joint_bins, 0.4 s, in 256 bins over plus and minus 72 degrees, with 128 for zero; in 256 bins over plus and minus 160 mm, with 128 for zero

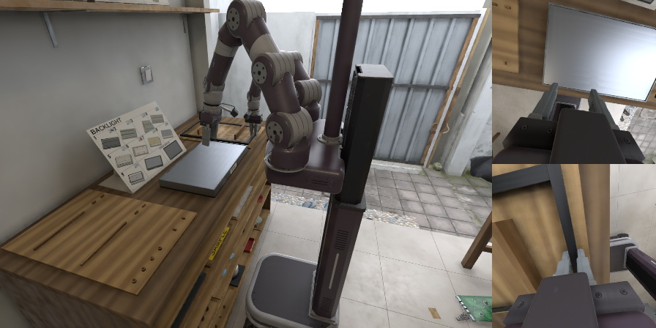R joints 46 53 22 77 -1 29 45, 372 -513 26, -1 0 -100, -100 1 1, 15. L joints -31 26 3 117 -11 27 41, 405 4 208, 16 0 -99, 0 -100 0, 60. Torso joints 765. Base. Camera -40 866 637, 28 -82 -50, -95 -31 -1

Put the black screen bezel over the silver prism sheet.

129 116 127 136 128 133 127 0 128 128 128 128 128 128 128 163 128 128 128 128
